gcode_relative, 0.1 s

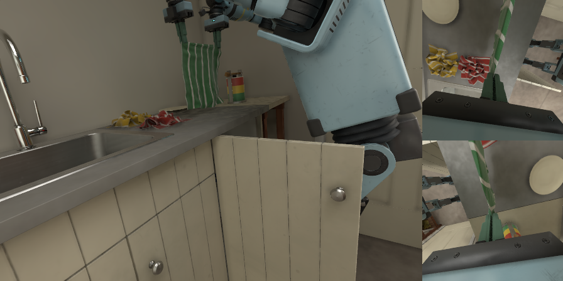R 499 -150 1219, 1 8 -100, 100 -3 1, 3. L 505 99 1227, 0 -10 -99, -100 1 -1, 3. Base. Camera -90 838 1064, 56 -79 -26, -83 -55 -12

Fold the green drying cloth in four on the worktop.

T1 G91 G1 X0.0 Y0.0 Z0.0 A0.0 B0.0 C0.0 S0.0
T2 G91 G1 X0.0 Y0.0 Z0.0 A0.0 B0.0 C0.0 S5.4
